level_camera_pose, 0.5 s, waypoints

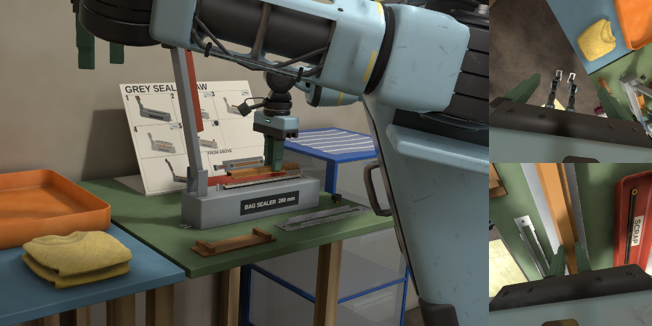R 81 330 1396, -2 100 0, -61 -1 79, 19. L -202 62 883, 0 100 0, 13 0 99, 110. Base. Camera 441, 1 23 97, 100 -4 0
R520582599498600500439499579019 L450515471500600500513500599110 B500500500

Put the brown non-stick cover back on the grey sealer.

R520585597498600500439499579012
